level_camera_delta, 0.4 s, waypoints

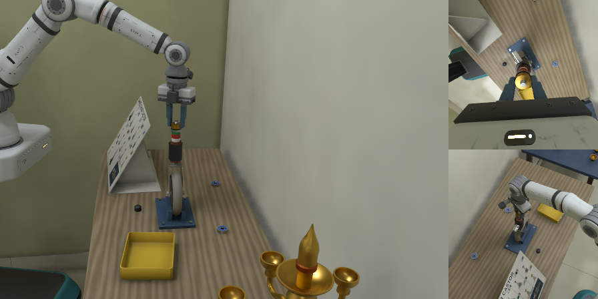R -128 445 1377, 0 100 0, 96 0 -26, 33. Camera 767, 2 36 93, 100 -6 0

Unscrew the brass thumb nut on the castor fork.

R500498501500393500468
